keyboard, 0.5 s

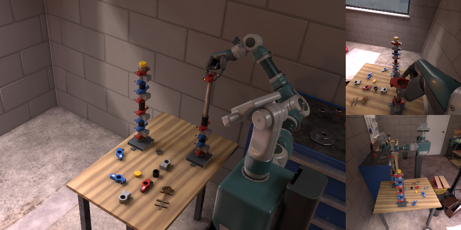R 216 773 1444, -35 87 -36, -73 -1 69, 18, tips 15 23 124, 15 67 125, 7 44 63, -10 43 56, -22 42 51. Base. Camera 1248, 4 57 82, 100 -6 0

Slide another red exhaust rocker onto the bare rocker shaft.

> a1 f100 e1 x15 thumb 0 1 -1 middle 0 1 0
